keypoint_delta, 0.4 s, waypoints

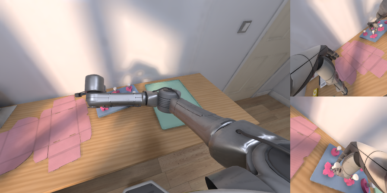R -273 499 473, 0 100 0, -34 0 94, 9, tips 15 32 134, 17 67 135, 7 48 68, -11 46 61. L -564 270 106, 0 100 0, 26 0 -97, 104, tips 9 10 133, 25 -112 135, 7 -113 135, -11 -113 131. Base. Head -15 44. Camera 595, 0 70 71, 100 0 0

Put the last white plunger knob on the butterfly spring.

R500511501496500510502500492t501509497i501492498m500501499r500501499 L500500500500500500500500500 B500500500
